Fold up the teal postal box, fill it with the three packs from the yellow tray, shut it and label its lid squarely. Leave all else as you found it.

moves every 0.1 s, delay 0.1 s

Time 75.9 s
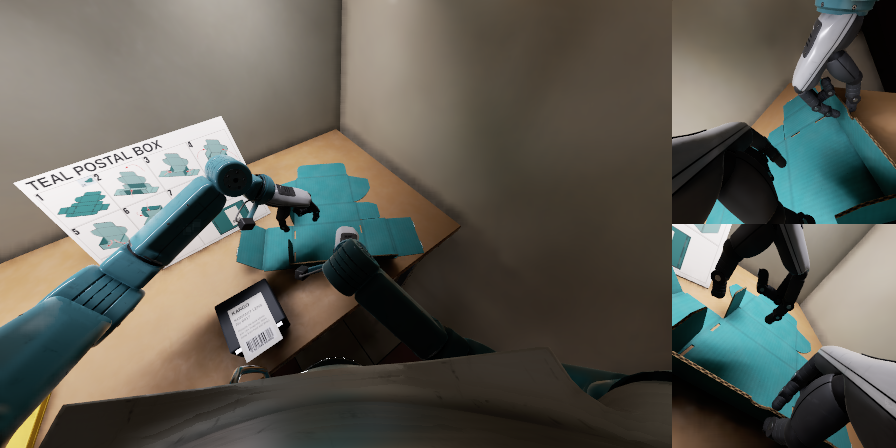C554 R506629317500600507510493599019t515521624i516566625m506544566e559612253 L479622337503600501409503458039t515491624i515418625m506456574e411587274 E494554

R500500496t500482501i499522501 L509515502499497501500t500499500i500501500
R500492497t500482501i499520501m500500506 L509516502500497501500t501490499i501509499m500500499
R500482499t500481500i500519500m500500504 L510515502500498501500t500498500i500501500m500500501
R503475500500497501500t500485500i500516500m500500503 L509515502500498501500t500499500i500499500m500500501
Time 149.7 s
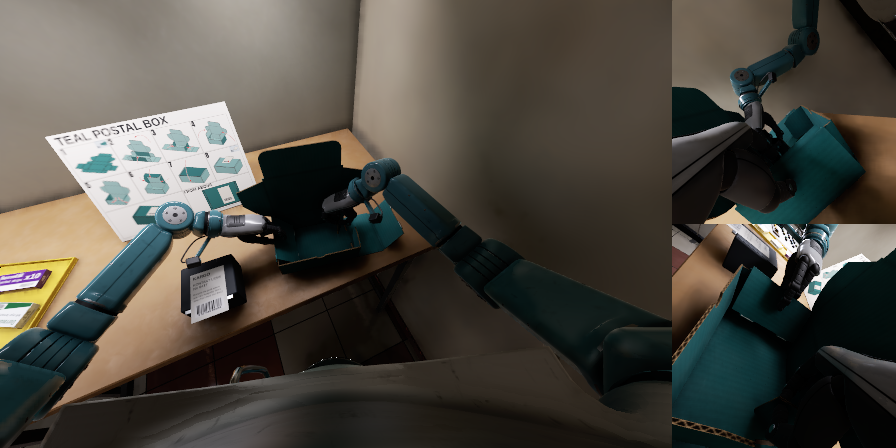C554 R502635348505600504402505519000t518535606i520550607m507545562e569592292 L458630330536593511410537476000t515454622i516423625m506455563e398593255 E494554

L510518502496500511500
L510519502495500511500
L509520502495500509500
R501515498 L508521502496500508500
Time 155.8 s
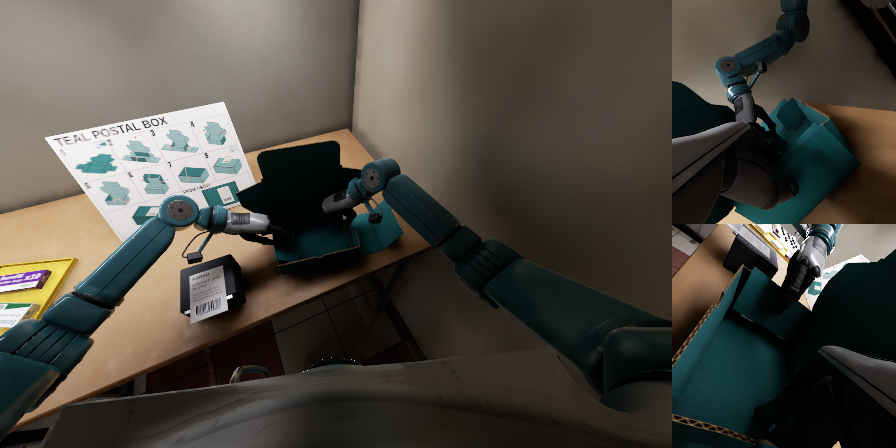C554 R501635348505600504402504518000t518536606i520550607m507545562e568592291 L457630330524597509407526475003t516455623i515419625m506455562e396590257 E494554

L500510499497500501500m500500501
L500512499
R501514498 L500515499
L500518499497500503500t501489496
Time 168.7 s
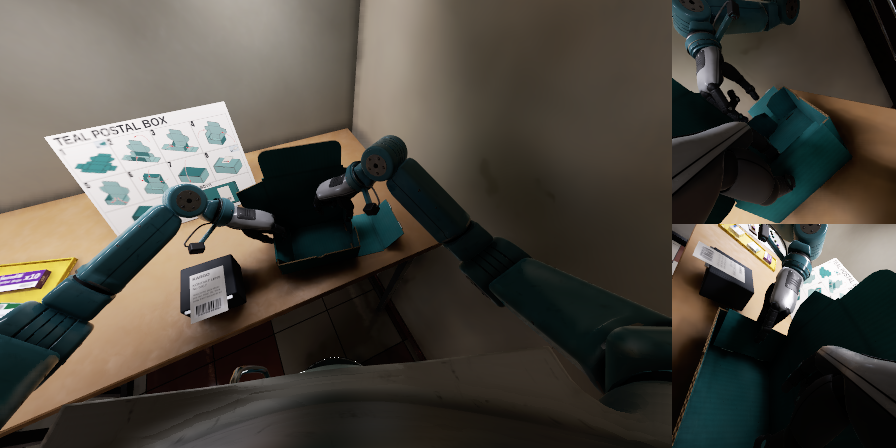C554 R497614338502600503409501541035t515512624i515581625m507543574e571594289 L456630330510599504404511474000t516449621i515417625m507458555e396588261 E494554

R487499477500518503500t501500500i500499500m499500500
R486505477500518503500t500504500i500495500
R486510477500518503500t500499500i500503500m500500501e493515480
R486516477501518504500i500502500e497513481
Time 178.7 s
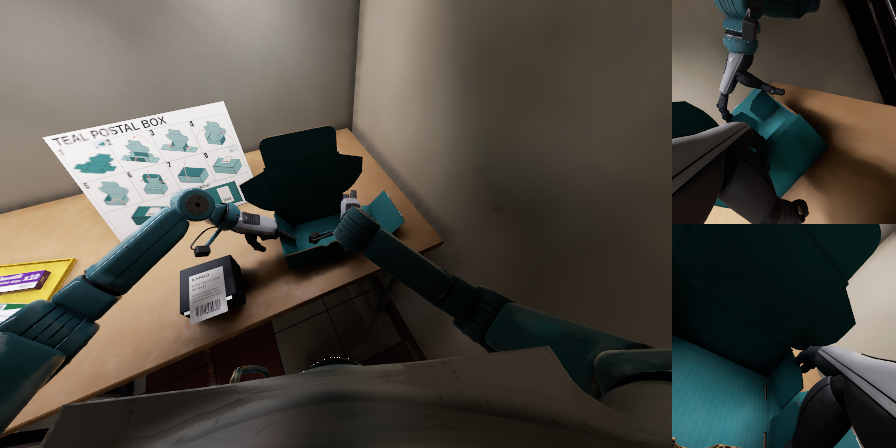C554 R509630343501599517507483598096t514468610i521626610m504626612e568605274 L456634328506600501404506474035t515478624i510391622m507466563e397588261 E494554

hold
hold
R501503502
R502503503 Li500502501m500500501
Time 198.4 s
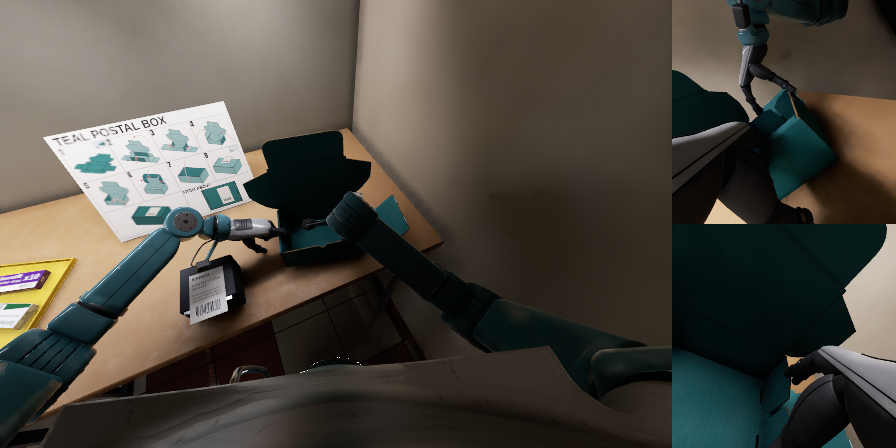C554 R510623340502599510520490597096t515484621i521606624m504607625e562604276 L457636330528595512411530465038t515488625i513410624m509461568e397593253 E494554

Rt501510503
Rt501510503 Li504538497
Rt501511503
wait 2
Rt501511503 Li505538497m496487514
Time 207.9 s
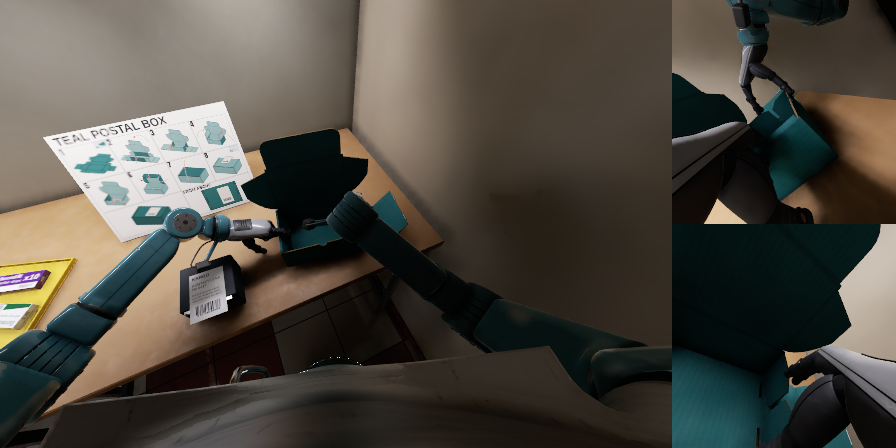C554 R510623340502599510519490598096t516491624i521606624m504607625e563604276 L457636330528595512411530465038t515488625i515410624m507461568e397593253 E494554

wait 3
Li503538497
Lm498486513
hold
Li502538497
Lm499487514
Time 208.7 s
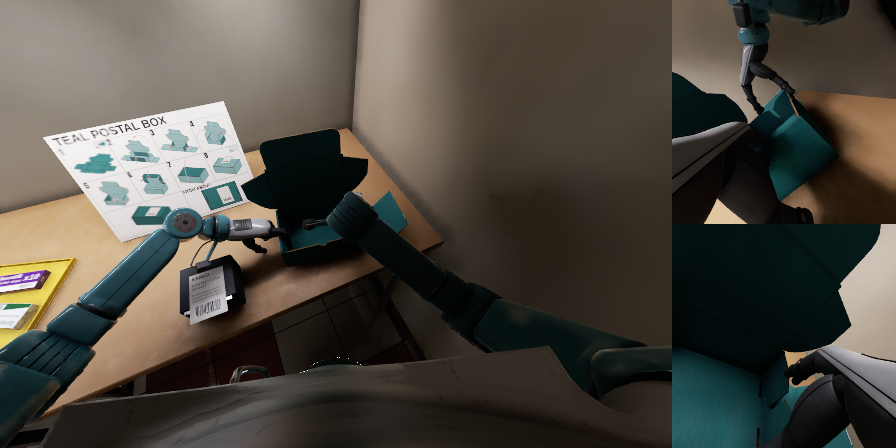C554 R510623340502599510519490598096t516491624i521606624m504607625e563604276 L457636331528595512412530465038t515488625i516409624m505461568e397593253 E494554

hold
hold
hold
Li500538497
Lm500487514
hold
hold
Rt501508502
hold
hold
Rt502508502 Lm499487515
hold
hold
hold
Lm499486514
hold
Lm499486513
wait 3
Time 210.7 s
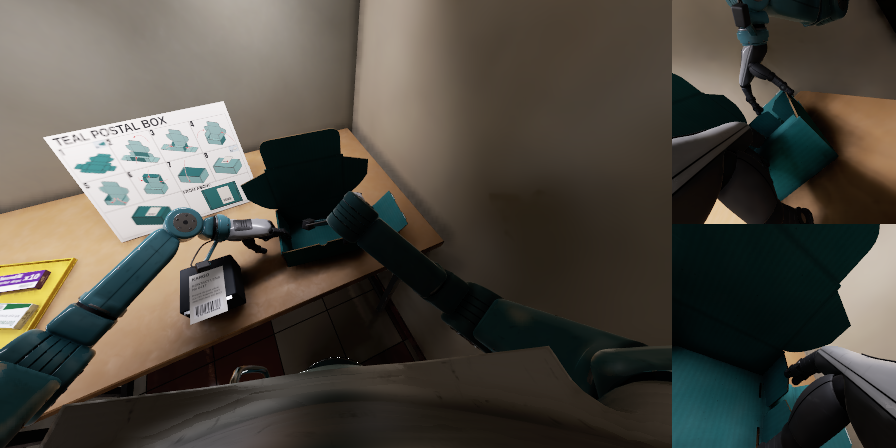C554 R510623340502599510519490598096t516492624i521606624m504607625e563604276 L457636330528595512411530465038t515488625i514409624m507461568e397593253 E494554

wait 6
Rt503508502
hold
Lm498487514
hold
Rt502507501
hold
Rt502506501
hold
Rt502507502
Li503538497
hold
hold
hold
hold
Li503538497
hold
hold
Rt503507501
Rt503506501
hold
hold
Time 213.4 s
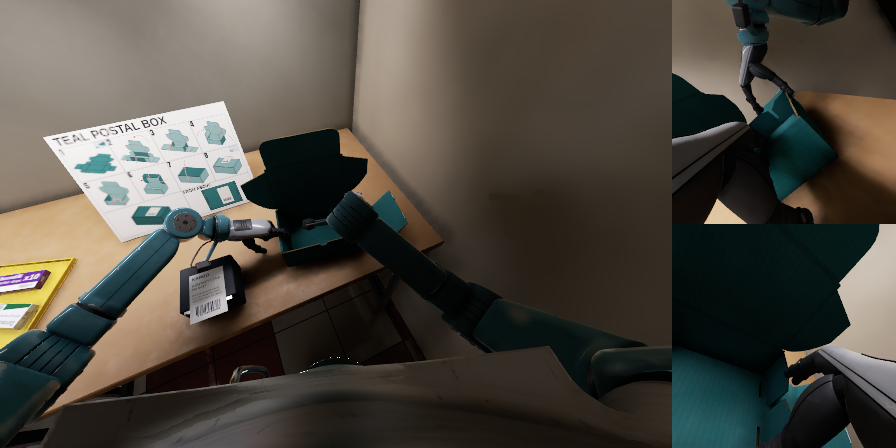C554 R510623340502599510520490598096t516492624i521606624m504607625e563604276 L457636330528595512411530465038t515488625i515409624m507461568e397593253 E494554

Rt502507502
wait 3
Rt502509502i500499501m500497501
R499502502500502500500t502506500i500502499m500502499
R498504501499502500500t502504500
R498505501499502500500t503503500
R499506501499501500500t503502500
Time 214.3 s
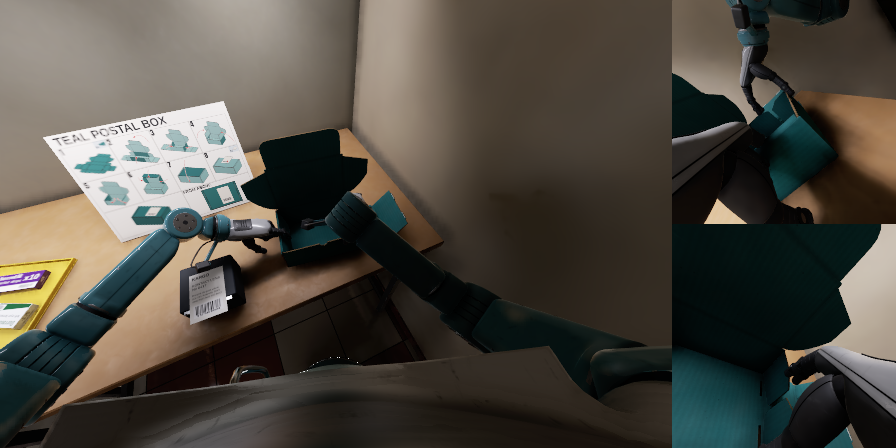C554 R510624340502600509522491597096t515493624i521608623m504609624e562604275 L457636330528595512411530465038t515488625i515409624m507461568e397593253 E494554

R500508501 L501518495
R500509501499500500500t504502500
R500508501498500500500 L501519495
R500508500
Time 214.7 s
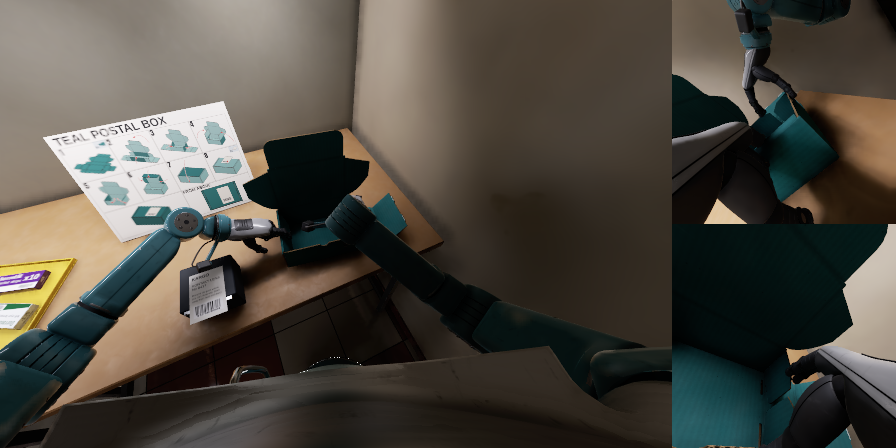C554 R510626339502600508521492597096t516495623i520610622m504609624e562605275 L458636331527595512411530465038t515488625i515409624m507461568e397593253 E494554

R500508500i501499500 L500519494
R500508500
R500508500i502497501 Li502537498
Ri502496501
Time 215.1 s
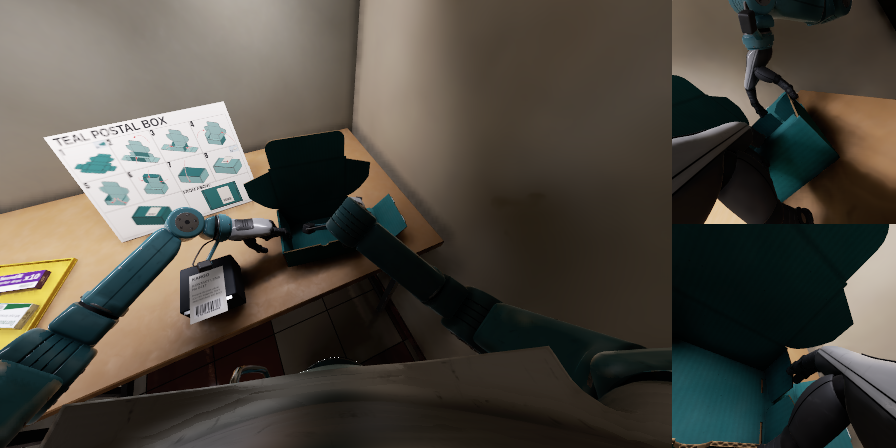C554 R510627339502600509521490597096t518494623i520612621m504610624e563605274 L458636331527595512411530465038t515488625i515409624m507461568e397593253 E494554

R500507501i502495502
Rt501501501i502494503
Ri502493503
Rt500501501
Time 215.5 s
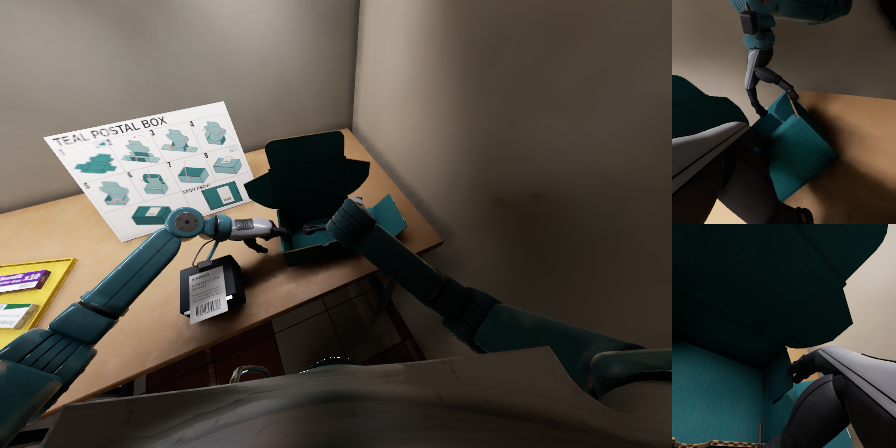C554 R510627339502600510522490597096t518494624i521610622m504610624e563605274 L458636331527595512411530465038t515488625i515409624m507461568e397593253 E494554

Rt499500500i502492502
Rt499499500i500499500m501499501
Ri499503499
Rt500499500i499504499
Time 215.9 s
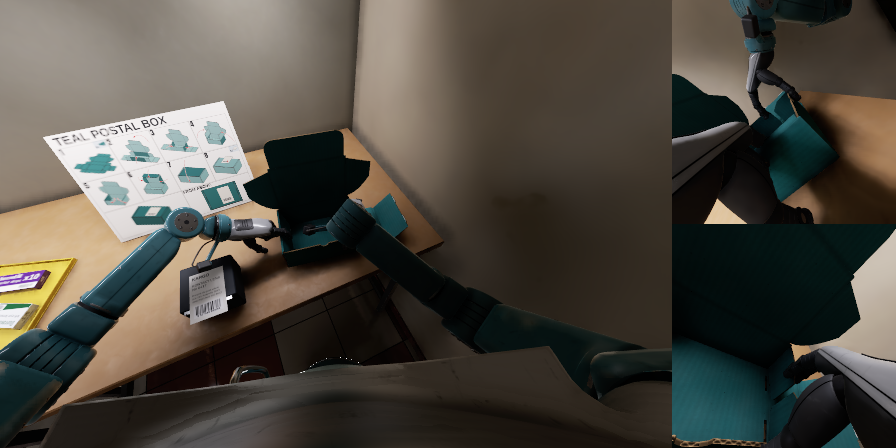C554 R510628339502600508521492597096t517492624i522606623m504609624e563605274 L458636330528595512411530465038t515488625i515409624m507461568e397593253 E494554

Rt499500500 Lt500507500i502532500
Rt499500499i499503499m500500499 L501518495t500512500i501526502
L501516495t500512500i501525503
Ri499503499 L501514496i501525503
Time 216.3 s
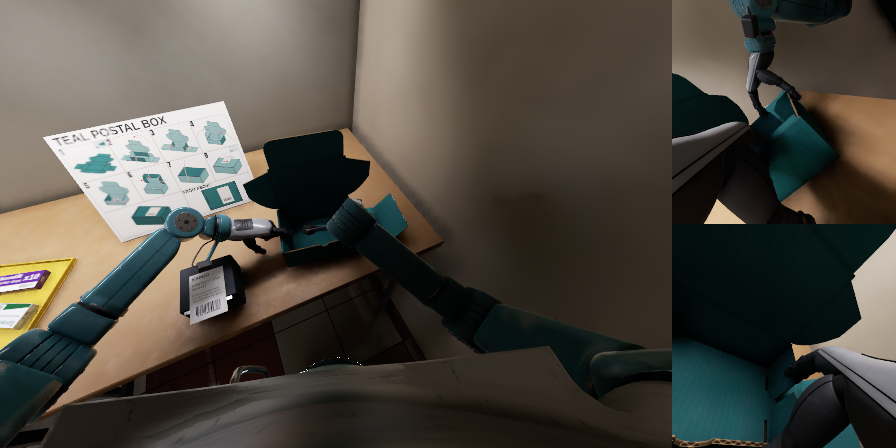C554 R510628339502600507521493597096t516492623i521607623m504609623e563605273 L458636330528595512411530465052t515499625i514403624m506461568e397593253 E494554

Rt499495499 L501512496500503502500
Rt499494499i499503499 L502510497
Rt500494499 L502507498501503502500
Rm501499501 L502506498
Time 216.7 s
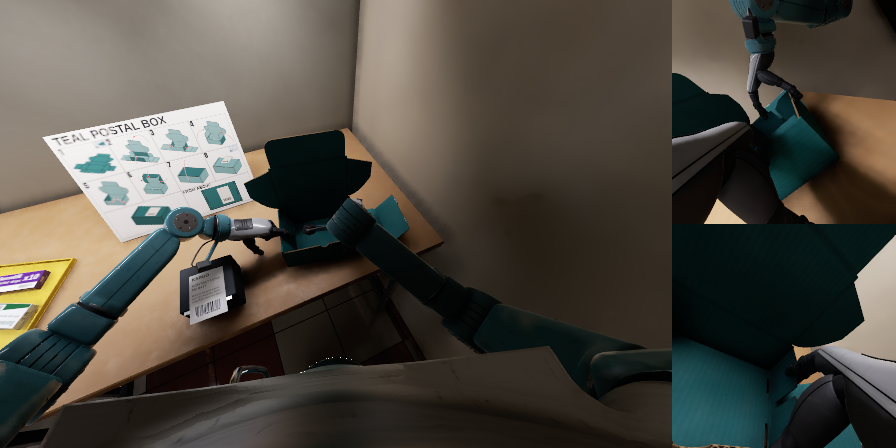C554 R510628339502600507521493597096t515485622i521608623m503610623e563605273 L458636330528595512411530465055t515500625i515401624m506460569e397593253 E494554

L502504499501503501500
L501502501500508501500i501532502
L500499504500513502500
L501494504499511504500i501533502
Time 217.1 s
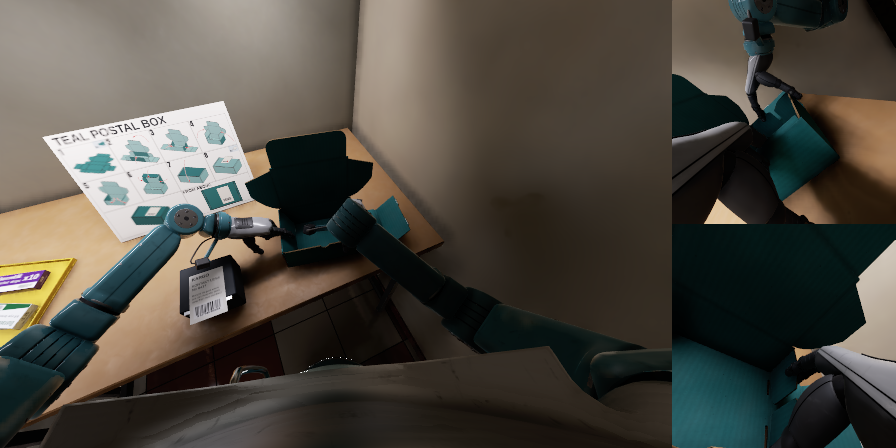C554 R510628338502600507521493597096t514483621i521609623m504609624e563605273 L458635331528596509409529472055t515500625i514401625m506461569e399592256 E494554

Rt502502501 L503489501499506506500
Rt502503501 L504486499499504509500i502534502
Rm501500500 L505486498498503512500i502534501
Rt504504502 L507489499497503513500i502535501
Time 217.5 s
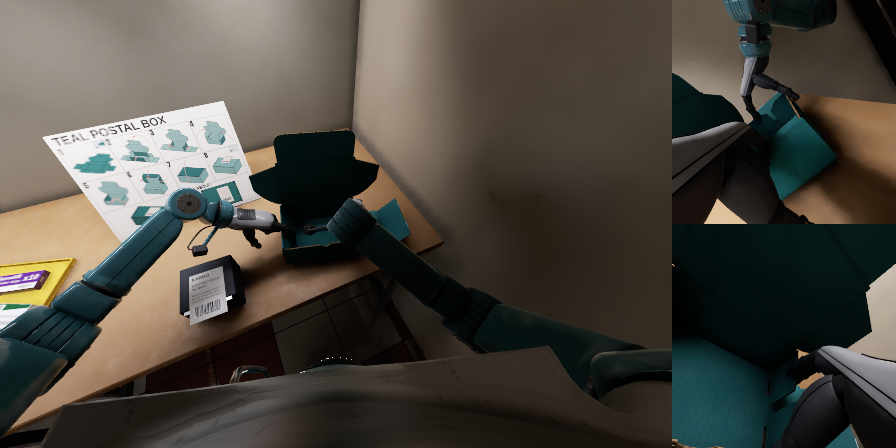C554 R510628338502600507521493598096t512483621i521610622m504608624e563605273 L458630332513599505405514473055t515500625i514401625m506461569e398589261 E494554

Rt505504502m501501500 L507493500497503512500
R499500501500501500500 L506497499498503509500i502535501
Rt507506502i500500499 L506500498498503506500
Ri500499500m501500499 L505501498499503504500i502536501
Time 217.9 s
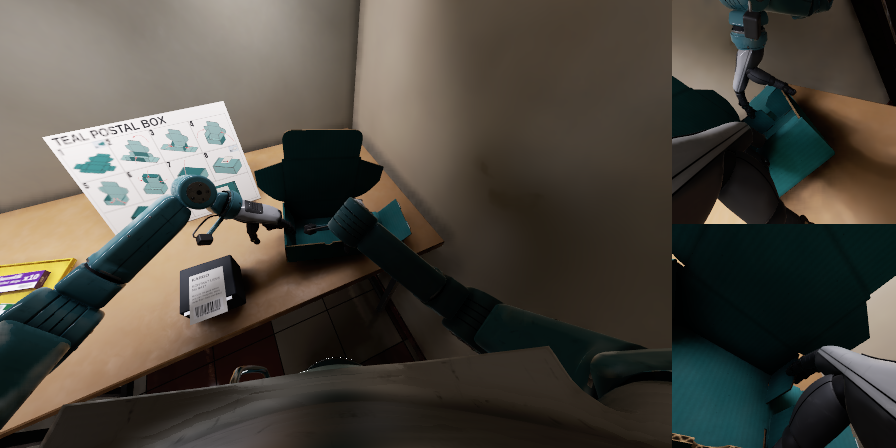C554 R511628338502600507521493598096t512484621i521610622m504610624e563605273 L459628332503600502404504473055t515500625i514401624m506460569e399586266 E494554

Rt508506502
Ri500499501 Li503538500
Rt506503501i500501500
Rt503504502i500498501m499499501 L502503498t500504500i502534502
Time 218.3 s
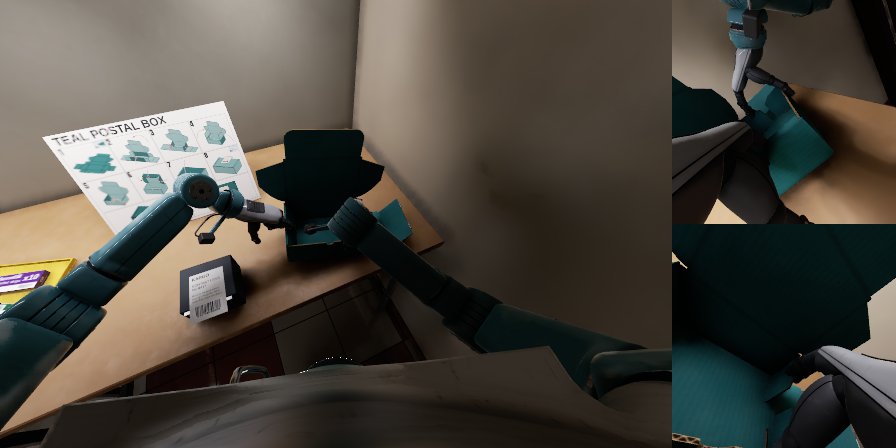C554 R511628338502600507521493598096t514486621i521610622m505609623e563605273 L459628332503600502404504473055t515500625i515401624m506460569e399586266 E494554

Rt502507502i500495501m499497501 L501505497500502501500t500510499i502527505
Rt502508503 L499508495500501500500t500511498i502522505
R499501501t502507502 L498510495501501498500i502522505
Rt502503501i500501500 L496511494502500497500i501527506
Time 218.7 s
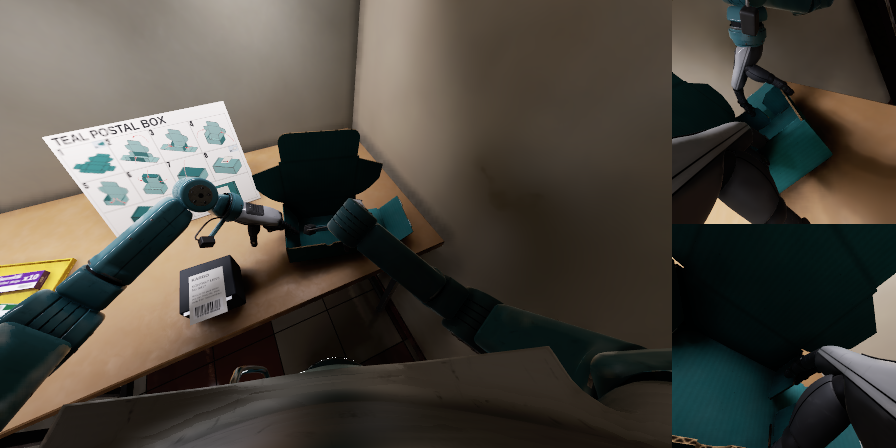C554 R510628338502600507521493597096t514488622i521605623m504607624e563605273 L459631331505600503405506470070t515511623i515392623m506460569e398587263 E494554

Rm500501500 L495512494503500496500
L495511495503500497500m500488512
L496509496502501498500
Rt501500500i500501500 L497508496501502499500
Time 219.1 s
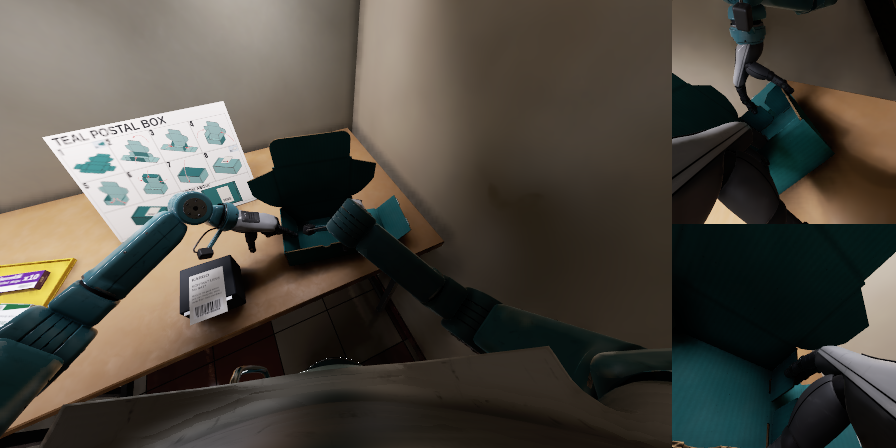C554 R510628338502600507521493597096t515489623i521606623m504607624e562605273 L457634330511599506406512467072t515512623i515391623m507460570e397589259 E494554

Rt500499499i500502499
Rt500498499m500501499 L498506497i502529506
Ri500502499
Ri500501500
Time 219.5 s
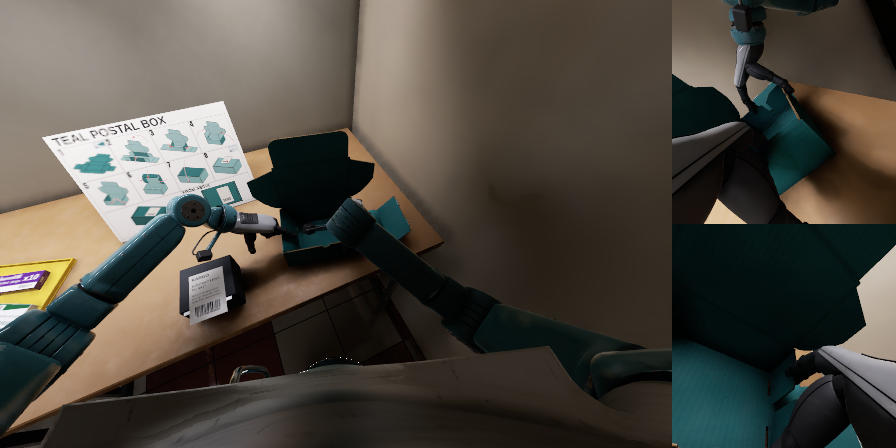C554 R510628339502600507522493597096t516486621i521608623m504608624e562605273 L457634330512599506407514467072t515512623i514391622m508460570e396590258 E494554

Rt500505502i500498501m500499501 Li502518506m498487513
Rt500510503i500494502m501497501 Li501489495
Rt500512503i500494502m501496501 Li502491496
Rt500509503 Li504492495
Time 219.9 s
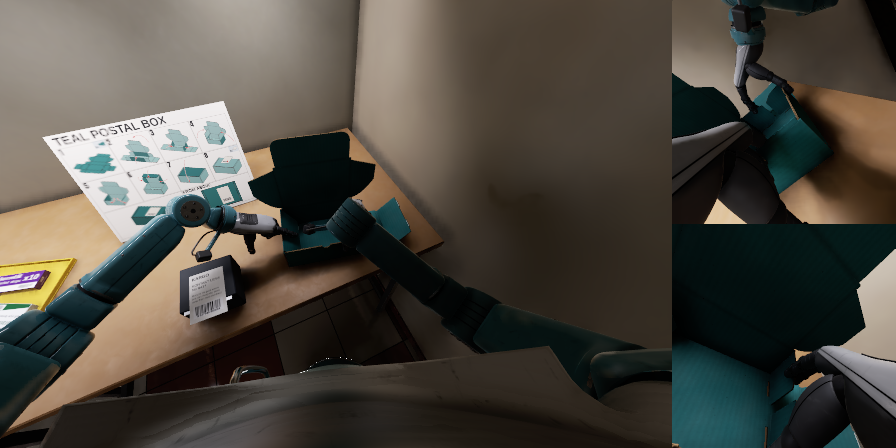C554 R510628339502600507522493597096t513491623i521603624m504606624e563605273 L456634330512599506407513467081t515512623i514377615m507455577e396590258 E494554

Ri500498501m500497501 Li506492495
Rt502508502i500494502m500491501 Li507492494m498493505
Rt503507502m500493501 Li508493494
Rt503504501i500497501 Li505493494
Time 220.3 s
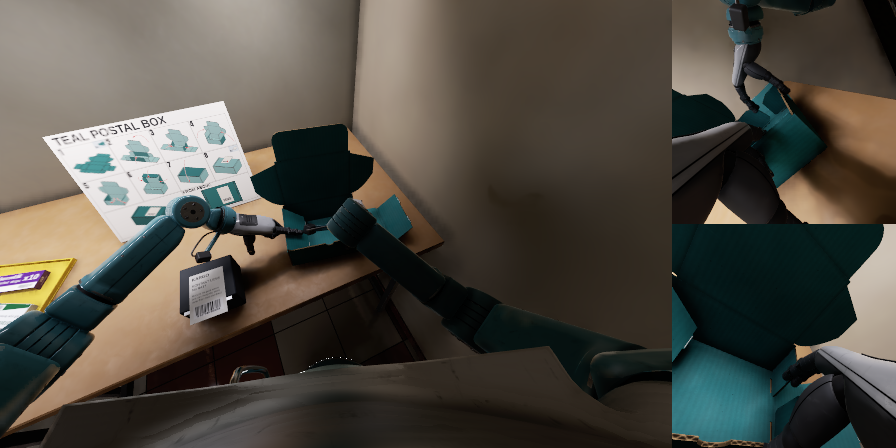C554 R510628339502600507522493597087t512496625i521598626m504599625e563605273 L456635330512599506406513467089t515512623i520365606m506451580e396590258 E494554

Rt503501501 Li500495495
Rt503496500i500504499m500503500 Li494499498
Rt502489498i500508498m500509500 Li492504503
Rt502486495i500510496m500511498 Li494504503
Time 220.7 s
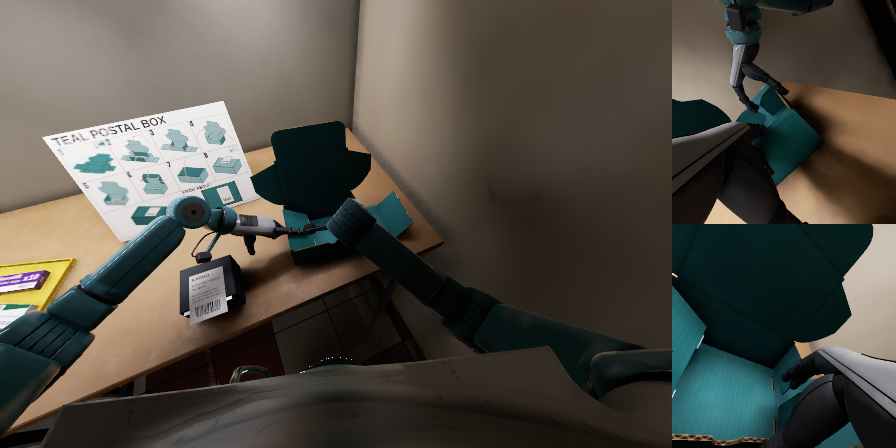C554 R510628339502600507522493597094t514492624i521601626m504601626e563605273 L457635329512599506406513468093t515512623i518360601m506449581e397590258 E494554

Rt502487495 Li498503503
Rt501491496 Li500502502
Li501502502
Rt500502501 Li501502502
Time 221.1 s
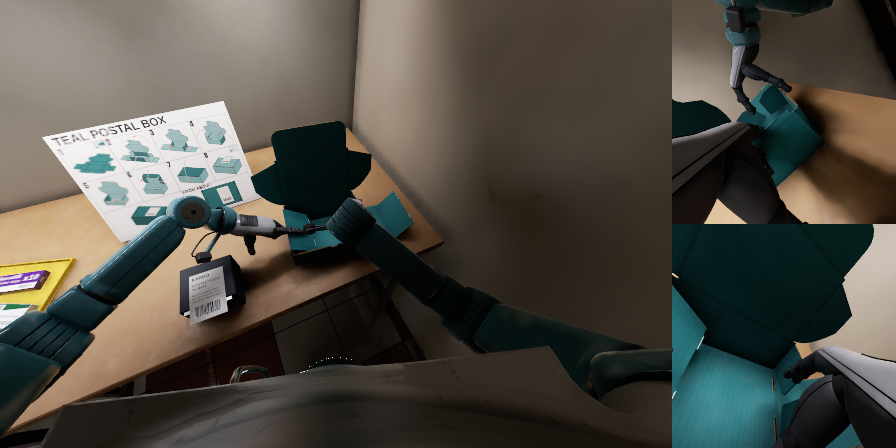C554 R510628339502600507522493597096t516480619i521605625m504609624e563605273 L457635329512599506406513469093t515512623i517361602m506449581e397590258 E494554

Rt500505502 Li501502502m500498501
Rt501505502 Li501502502
Rt500505502
R500499500501499500500 Li502502502
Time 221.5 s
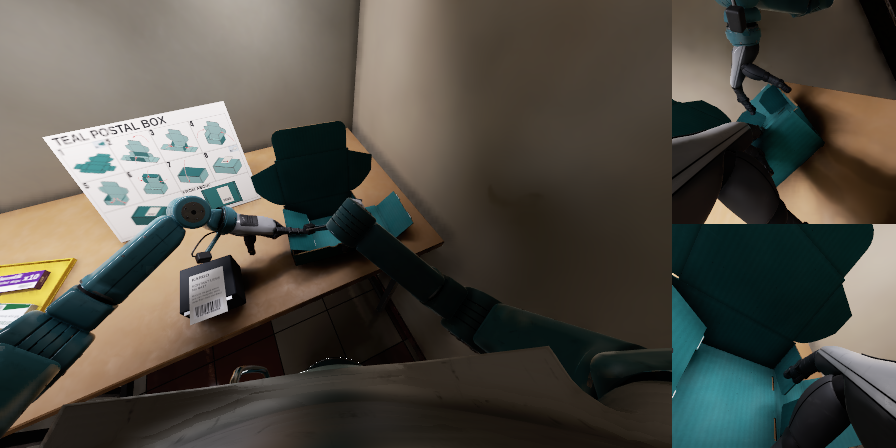C554 R510628339502600507522493597096t516484621i521604625m504609624e563605273 L457635329512599506406513469092t515512623i517361602m506449581e397590258 E494554

R500495500504498500500t500503501 Li503501501
R500495499504498499500t500503501
R500497500 Li503501501
Li503501501
